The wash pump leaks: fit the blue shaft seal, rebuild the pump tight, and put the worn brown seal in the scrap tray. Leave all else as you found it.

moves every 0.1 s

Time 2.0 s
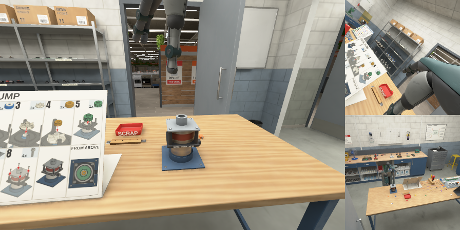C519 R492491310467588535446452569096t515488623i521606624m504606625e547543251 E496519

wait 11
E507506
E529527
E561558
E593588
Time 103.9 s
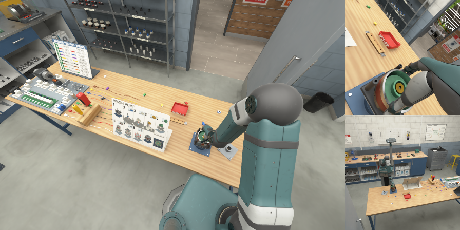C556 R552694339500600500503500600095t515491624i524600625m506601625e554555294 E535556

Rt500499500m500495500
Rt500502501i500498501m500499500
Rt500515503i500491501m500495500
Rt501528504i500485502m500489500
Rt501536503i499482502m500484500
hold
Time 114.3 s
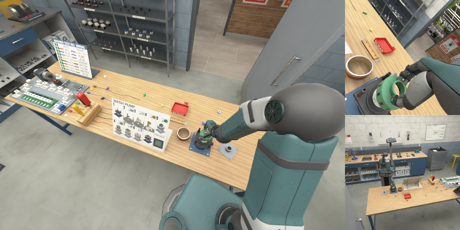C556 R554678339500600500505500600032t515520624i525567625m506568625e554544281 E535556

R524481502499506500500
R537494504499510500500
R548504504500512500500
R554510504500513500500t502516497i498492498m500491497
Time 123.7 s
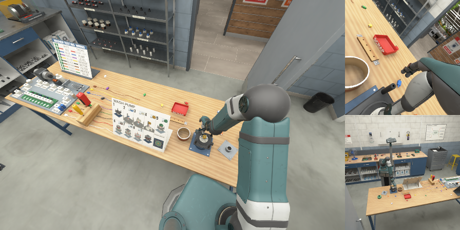C556 R550695356500600500501500600096t524488622i524601626m506601625e553559298 E535556

R496500495500499500500t496497499
R496500494t495499500
R496500494500499500500t495502501
R497500494t495503501
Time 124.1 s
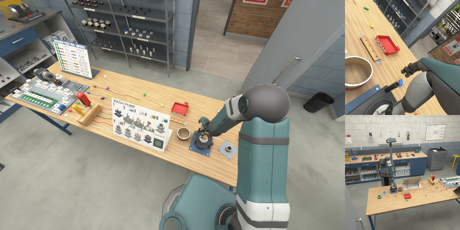C556 R549695354500600500500500600096t520487623i524601626m506601625e553559297 E535556

R499500495t496504501
R500500495t497504501
R501500494t497503501
R502500494t496502501
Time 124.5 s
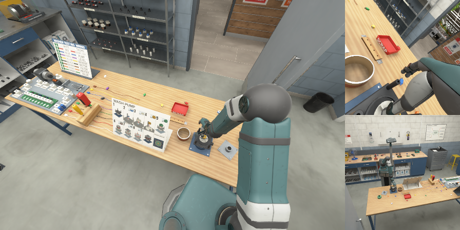C556 R549695352500600500501500600092t520494624i524601626m506601625e553558297 E535556

R503500495500501500500t495501500
R504500496t493500500
R504500496t492499499
R505500497500500500500t490499499
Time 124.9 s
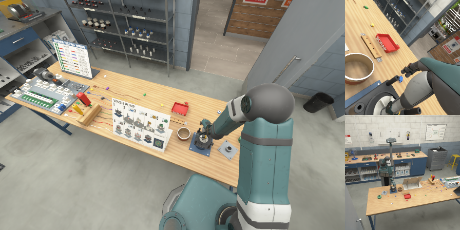C556 R551695350500600500502500600094t521492624i524601626m506601625e554558296 E535556

R505500499500501500500t489501499
R505500501t488503500
R505499501500501500500
R505499502t492507501
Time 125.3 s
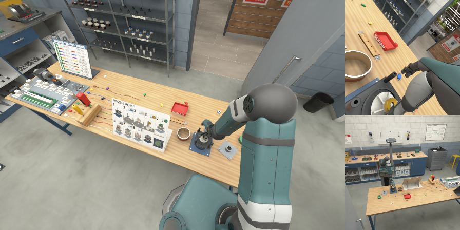C556 R553695349500600499505501600096t511489623i524601626m506601625e555558296 E535556

R505500503501501500500t496508502
R504500505t499508502
R504500506t501507502
R504500505500501500500t503507502
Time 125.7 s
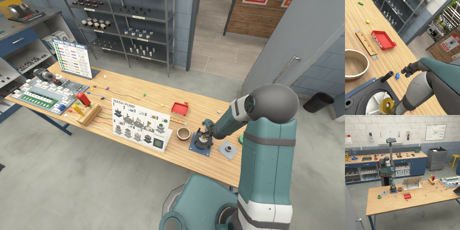C556 R555695351500600500506500600094t508492623i524601626m506601625e556558297 E535556

R503500504t505507502
Rt506506502
Rt507505502
Rt508504502
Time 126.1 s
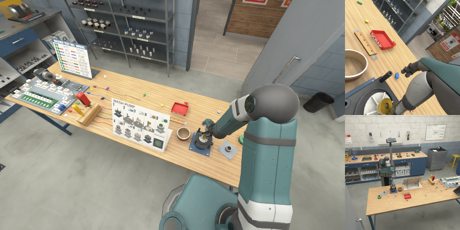C556 R555695351500600500506500600092t509494624i524601626m506601625e556558297 E535556

Rt509504502
R501500505t511505502
R502500510t512505502
R500500513501500500500t513506502
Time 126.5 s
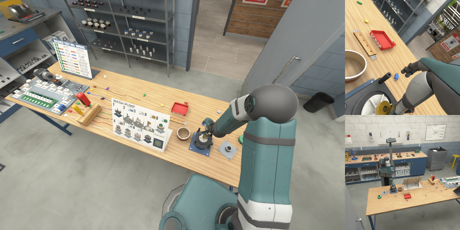C556 R555695353500600500505500600094t509493624i524601626m506601625e556558297 E535556

R497500513501499500500t514506502
R493500510500499500500t516505502
R491501506500499500500t517502501
R490501501500499501500t516498500
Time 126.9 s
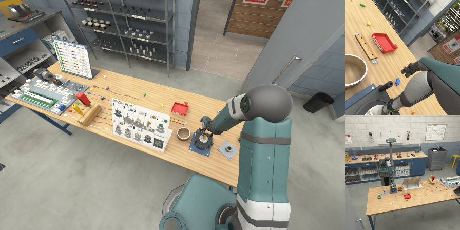C556 R552695356500600499502501600088t523498626i524601626m506601625e555559298 E535556

R491499498501499500500t499495499
R493499495501498500500t492495499
R493500492t490496499
R496500490
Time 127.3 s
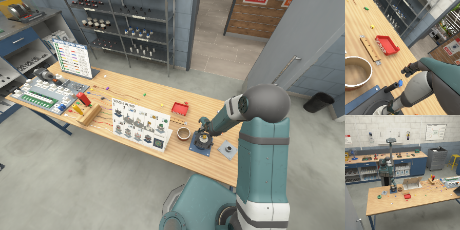C556 R549695354500600500500500600091t519495625i524601626m506601625e553559297 E535556

R500500489t495497499
R504500489t495496499
R508500489499502500500t493494498
R511500493t491493498
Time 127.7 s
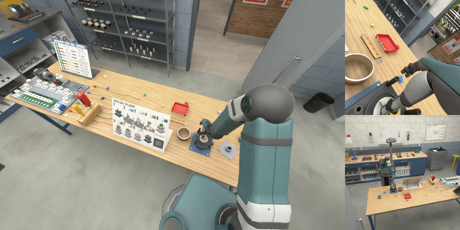C556 R552695350500600500503500600093t523493625i524601626m506601625e554558296 E535556

R512500497500502500500t488494498
R512500503500502500500t487499499
R510500507500502500500t490503500
R506500510t495505501
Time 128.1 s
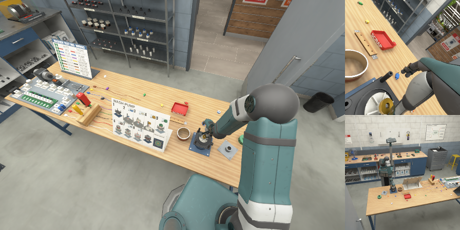C556 R555695351500600500506500600096t509488622i524601626m506601625e556558296 E535556

R503500511t499505501
R500499511t502505502
R496500510500499500500t504504501
R492500508501498500500t506504502
